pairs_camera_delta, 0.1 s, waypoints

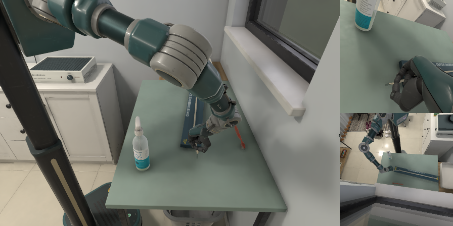R 112 148 806, 7 87 49, -73 -30 62, 0, tips 17 38 107, 19 50 108, 7 45 64, -10 42 57, -22 41 52. Base. Camera 638, -1 -81 -58

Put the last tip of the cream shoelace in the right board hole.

position x=+0 y=-10 z=+2 rotation rx=-6.0 ry=+16.0 rz=+6.3 grip=+1 thumb thumb_x=+1 thumb_y=+5 thumb_z=-3 index index_x=+1 index_y=-5 index_z=-3 middle middle_x=+0 middle_y=-1 middle_z=+1 ring ring_x=+0 ring_y=+0 ring_z=+0 little little_x=+1 little_y=-1 little_z=+1 | base forward=+1 left=+1 turn_left=+0.0
